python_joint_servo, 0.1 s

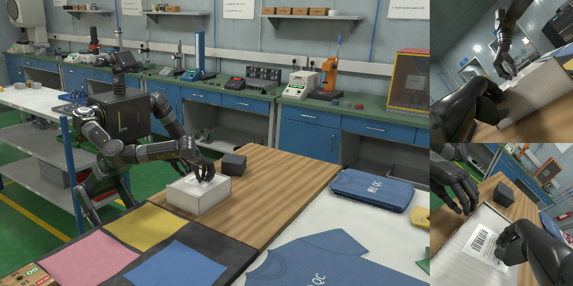R joints 79 11 -63 55 94 -78 -56, 573 8 923, 2 2 -100, -5 100 2, 8, tips 15 35 124, 21 58 125, 4 59 125, -13 59 121, -27 60 109. L joints 27 22 -68 125 -48 -85 69, 438 45 891, 71 4 -70, -70 -5 -71, 16, tips 15 -31 124, 21 -62 126, 4 -63 125, -13 -63 122, -28 -65 109. Torso joints 266. Base. Camera 1551 -1046 1659, -61 71 -36, 76 65 1
right.servo_j([1.372, 0.195, -1.094, 0.965, 1.646, -1.356, -0.976])
right.gripper.move(0.008)
right.move_thumb(0.015, 0.035, 0.124)
right.move_index(0.021, 0.058, 0.125)
right.move_middle(0.004, 0.059, 0.125)
right.move_ring(-0.013, 0.059, 0.121)
right.move_little(-0.027, 0.060, 0.109)
left.servo_j([0.473, 0.386, -1.182, 2.185, -0.835, -1.488, 1.200])
left.gripper.move(0.016)
left.move_thumb(0.015, -0.031, 0.124)
left.move_index(0.021, -0.062, 0.126)
left.move_middle(0.004, -0.063, 0.125)
left.move_ring(-0.013, -0.063, 0.122)
left.move_little(-0.028, -0.065, 0.109)
torso.move(0.266)
base.move(0.000, 0.000, 0.000)

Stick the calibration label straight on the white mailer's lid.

right.servo_j([1.379, 0.165, -1.091, 0.886, 1.646, -1.357, -1.027])
right.gripper.move(0.013)
right.move_thumb(0.011, 0.032, 0.125)
right.move_index(0.021, 0.059, 0.125)
right.move_ring(-0.013, 0.059, 0.122)
right.move_little(-0.027, 0.061, 0.109)
left.servo_j([0.474, 0.386, -1.181, 2.184, -0.833, -1.488, 1.200])
left.gripper.move(0.017)
left.move_thumb(0.016, -0.032, 0.124)
left.move_little(-0.028, -0.064, 0.109)
